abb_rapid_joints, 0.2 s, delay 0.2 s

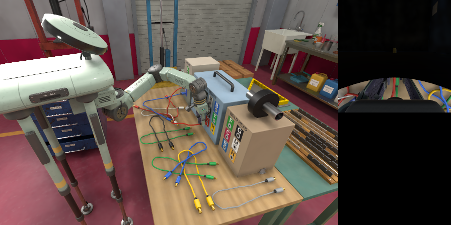R joints -24 107 78 108 82 92 109, 655 -258 902, 21 -5 -98, -26 -96 -1, 16. Torso joints 563. Base. Camera 64 -882 1549, 41 71 -57, 86 -50 0
MoveAbsJ [-24.1,106.5,77.7,108.2,82.3,92.4,109.3], vmax, fine, tool0;
g_MoveTo 16.5;
Set_torso [562.8];
Set_base [0.0,0.0,0.0];

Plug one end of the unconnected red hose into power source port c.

MoveAbsJ [-24.0,106.3,78.2,107.5,84.0,91.3,109.6], vmax, fine, tool0;
g_MoveTo 0.0;
Set_base [0.2,-0.1,0.0];
